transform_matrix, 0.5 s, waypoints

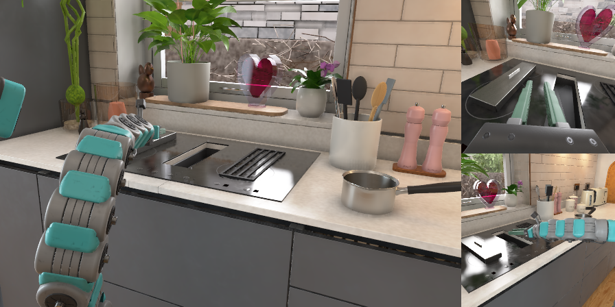R 578 162 994, 94 29 -20, 30 -95 1, 24. Camera -471 -551 1291, 88 38 -28, 40 -91 3
matrix: 0.189 0.298 0.936 0.578 0.066 -0.955 0.290 0.162 0.980 0.007 -0.200 0.994; gripper: 0.024

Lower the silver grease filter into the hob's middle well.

matrix: 0.576 0.000 0.817 0.635 -0.001 -1.000 0.001 0.302 0.817 -0.002 -0.576 0.988
